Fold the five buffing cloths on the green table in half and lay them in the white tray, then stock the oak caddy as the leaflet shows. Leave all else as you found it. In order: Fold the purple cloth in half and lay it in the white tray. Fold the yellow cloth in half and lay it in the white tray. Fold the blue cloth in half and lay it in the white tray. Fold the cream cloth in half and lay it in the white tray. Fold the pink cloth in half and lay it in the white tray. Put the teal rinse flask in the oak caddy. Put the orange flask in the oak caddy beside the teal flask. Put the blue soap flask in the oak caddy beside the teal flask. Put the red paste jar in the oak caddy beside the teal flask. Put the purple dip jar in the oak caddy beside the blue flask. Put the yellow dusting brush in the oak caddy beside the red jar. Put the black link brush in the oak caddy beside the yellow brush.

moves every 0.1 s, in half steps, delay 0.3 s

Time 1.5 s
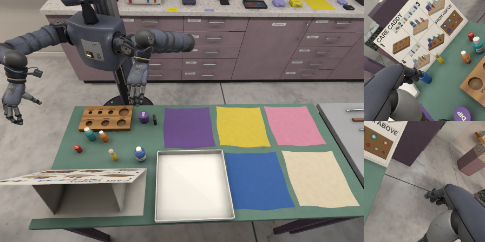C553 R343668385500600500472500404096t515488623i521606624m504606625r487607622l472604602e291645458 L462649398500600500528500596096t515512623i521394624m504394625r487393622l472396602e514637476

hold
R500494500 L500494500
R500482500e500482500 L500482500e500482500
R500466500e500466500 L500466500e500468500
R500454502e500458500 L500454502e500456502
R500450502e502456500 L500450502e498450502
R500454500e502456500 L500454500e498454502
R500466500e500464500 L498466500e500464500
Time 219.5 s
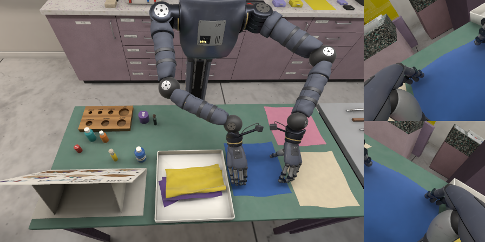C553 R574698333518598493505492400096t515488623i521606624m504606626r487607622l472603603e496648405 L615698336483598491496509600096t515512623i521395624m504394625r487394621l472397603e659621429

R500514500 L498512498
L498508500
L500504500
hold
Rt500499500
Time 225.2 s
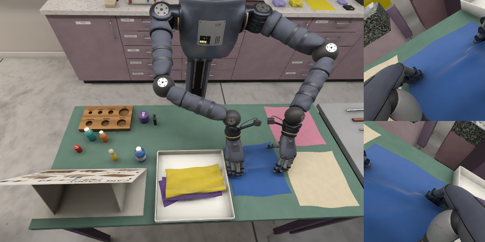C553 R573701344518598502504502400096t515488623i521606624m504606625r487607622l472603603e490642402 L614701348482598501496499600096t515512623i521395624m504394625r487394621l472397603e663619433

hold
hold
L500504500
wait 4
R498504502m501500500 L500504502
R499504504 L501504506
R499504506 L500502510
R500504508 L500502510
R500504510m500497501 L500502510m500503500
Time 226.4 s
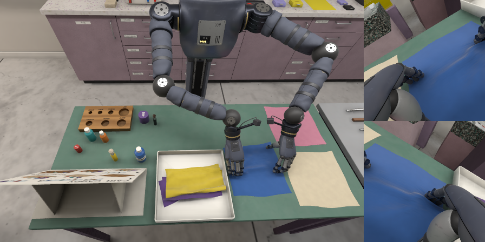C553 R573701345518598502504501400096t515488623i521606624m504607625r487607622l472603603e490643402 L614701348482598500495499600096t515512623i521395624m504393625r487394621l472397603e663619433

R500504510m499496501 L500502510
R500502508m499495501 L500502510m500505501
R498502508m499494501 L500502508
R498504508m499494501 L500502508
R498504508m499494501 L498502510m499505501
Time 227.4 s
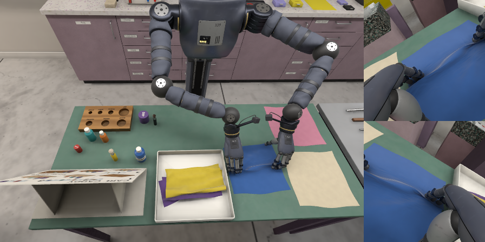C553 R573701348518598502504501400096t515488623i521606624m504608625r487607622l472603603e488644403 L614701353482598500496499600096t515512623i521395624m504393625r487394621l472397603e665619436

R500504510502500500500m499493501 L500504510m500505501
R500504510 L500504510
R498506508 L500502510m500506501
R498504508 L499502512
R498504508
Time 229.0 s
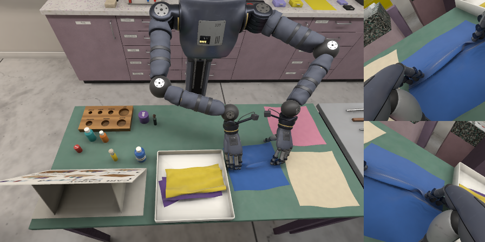C553 R573701351518598502504501400096t515488623i521606624m504606625r487605622l473601604e487644403 L614701357482598500496500600096t515512623i521396625m504393625r487395621l472399604e667620439

R500502498t500495499i500502499m500499500r500498500l500499500 L500500500i500502500m500506500
R500502498t500502500i500498500m500496501r500498500 Lt500496500i500502499r500501500l500501501
R501502496t501523500i500488501m500492501r500497500l500499501 L500500498i500502500l500501501
R501502496t501528500i499485502m500491501r500497500 L499500494i500504500m500506501r500504500l500502501
R501502496t502528497i499485501m500490501 L499498494m500506500l500502501e496490491
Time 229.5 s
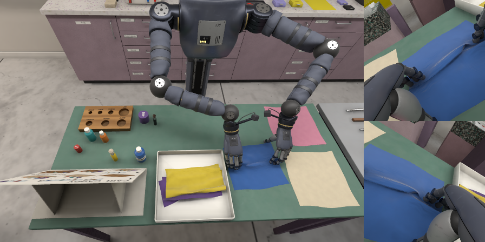C553 R573701351518598502504501400087t515499626i521598626m504602625r487599622l473596606e487643403 L614701358482598500496499600093t515507624i521401626m504396625r487401621l472401605e667620440

R501502496t501521494i500484498m500484499r500495500l500497501 L499498494t500496499i500504500m500506500r500505500l500503501e497490493
R501502496t499476498i501507497m499491499 L499500494t500499499i500503500m500505500l500503501
R501502496500500500500t498474500i501509497m499489499r500492500l500493502 L499500494498500500500t500497500i500504500m500506501r500505500l500502501
R501500496498500500500t499473501i500513499m499497500r500498500l500497501 L501500496496500499500t499495500i500504500m500505500l500503501
R499500496498500500500t500493500i500501500m500495500r500496500l500497501 L501500496i500504500m500505500r500504500l500505502
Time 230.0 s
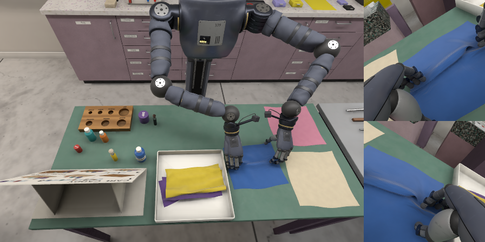C553 R573701349518598502504501400032t517536623i520576627m505590625r487593622l473594607e487643402 L614701356482598501496499600080t515501625i521407626m504405625r487406621l472405607e667618438

R499500496498500500500t500498500r500499500 L499500494498500500500t500496500i500504500m500504500
R499502494498500500500t500503500i500495500r500496500l500497501 L499500494t500496500i500504500m500505500r500505500l500505501
R499502494498500500500t500507500i500497500r500493500l500494500 L499500496498500502500t500496500i500504500
R499500494t500503500i500497500m500499501r500497500l500496500 L499500496t500496500i500504500m500505500r500505500l500505500
R501500496498500500500t500506500i500496500m500498501r500493500l500494500 L501500494498500500500t500496500i500504500
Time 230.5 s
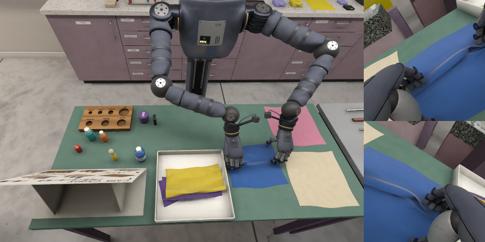C553 R573701348518598500504499400063t515507624i521587625m504583625r487588622l473589609e488643402 L614701355483598498496501600068t515496625i521413626m504413625r487412621l472410609e666619438

R501500496t501515499i500491500m500495500r500494500l499495500 L499500494t500496500i500505500m500505500r500505500l500504500
R499500494498500500500t500502500i500499500m500499500r500496500l499497500 L499500496498500500500t500496500
R499500494t500511498i500493499m500495499r500495500l500495500 L499500496t500496500i500505500m500505500r500505500l500504500
R501500496498500502500t499496500i500498500m500498500r500499500l500499500 L501500496498500500500t500496500
R501500496t499500500i500496500m500496500r500497500l500498500 L501500494496500499500t500496500i500505500m499505500r500504500l500505500
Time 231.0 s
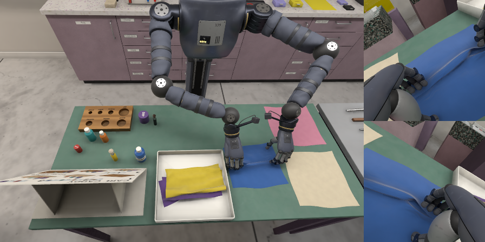C553 R573701346518598499505498400045t516519624i521579625m504579625r488579622l473580609e488643402 L614701353482598497496502600055t515490625i521419626m505419625r487419621l472417609e666620437

R501500496498500500500t500501500m500500501r500496500l500497500 L501502494t500496500
R499500494496500499500t501511499i500495500m500498500 L499500496498500500500t500495500i500504500m500504500r500505500l500505500
R499502494t500501500i500499500m500499500r500496500l500496500 L499500496498500500500
R499502494t501510498i500493499m500495499r500496500l500496500 L499500494t500495500i500505500m500505500r500504500l500504500
R501500496498500500500t499498501i500497500m500497500 L501500494498500502500t500495500r500503500
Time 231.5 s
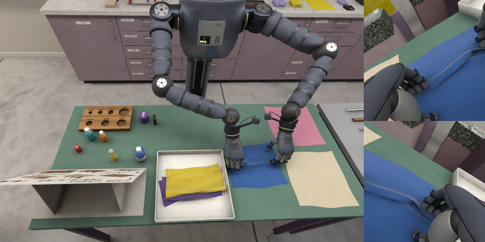C553 R573701345518598497505496400040t515521624i521575625m504576625r488574622l473576609e489643402 L614701352483598495496505600044t515485625i521426626m504426625r487424621l472423609e666620437

R501500496t500501501i500496500m500496500r500496500l500496500 L501500494t500495500i500505500m500505500r500504500l500505500
R501500496498500500500i500497501m500496501 L501500496498500500500t500495500r500504500
R501500494t500502500i500496500m500496500r500496500l500496500 L499500494t500494500i500504500m500504500r500504500l500505500
R499500494498500500500t500503500i500496500m500495500 L499500494498500500500t500494500m500503500r500504500
R499500494t500504500i500495500m500495500r500495500l500495500 L499502494496500499500t500494500i500505500m500505500r500504500l500504500
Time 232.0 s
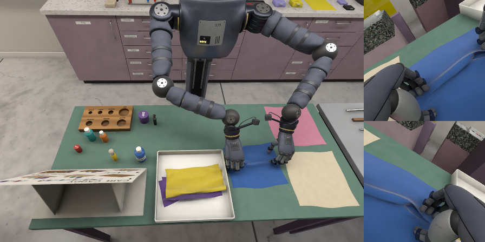C553 R573701343518598495504494400029t515526624i521569625m504571625r488568622l473571609e489643403 L614701350482598493496506600031t515478625i521432626m504432625r488431621l472429609e665621437

R499500496496500499500t500503500m500495500 L499502496i500501500m500501500r500505500l500504500
R501502496t500504500m500496500 L501502496498500500500t501484496i500508498m500504499r500507500l500506500
R501502496t501514496i500493498m500496499r500495500l500495500 Lt503471489i500515495m500508497r500506500l500506500
Rt503527490i499486495m500493497l500495500 Lt503472489i500516495
Rt503527489i499485495m500493497r500495500l500495500 Lt499510503i500495502m500498501r500497500l501497500
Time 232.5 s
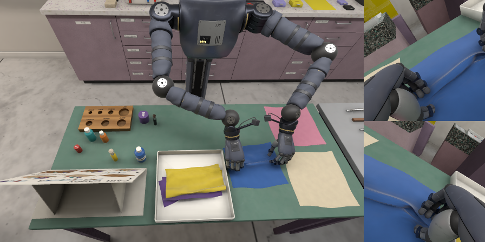C553 R573701342519598492504491400019t515529624i521562626m504564625r488562622l473565609e489644403 L614701349483598491496508600019t515471625i521437626m504437625r488438621l472436609e665622436

Rt501510496i500494498m500497499
Rt500501500i500497499m500499500l500498500 Ll500496500
Ri500497499r500497500l500498500
Rt499495502i500500501m500500501 Lr500499500
Rt499495502
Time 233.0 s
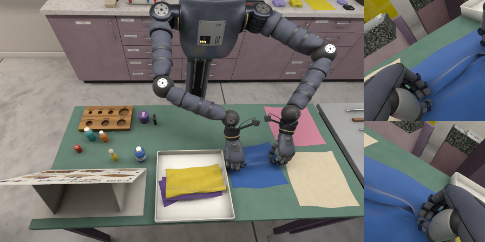C553 R573701341519598492505491400001t516543621i521557624m504559624r488557622l473559609e490644403 L614701349483598491496509600010t515465623i521440625m504439625r487439621l473436609e665622436

Rl500499500
R500500500t500499501i500499500m500499500r500498499l500499500
Rr500497499
Rt500506499i500496499m500497500l500499500 Lt500496500i500506500m500505500r500504500l500505500
R498500502498500500500t501513496i500493498m500496499r500498500l500498500 L500500498498500502500
R498500502496500499500t501514495i500492497m500495498r500498500 L501500496t500496500i500506500m500505500r500504500l500506500
R498502498t501513495i500491497m500494498r500498500l500498500 L501500494498500500500t500496500i500506500m500505500r500505500l501506500
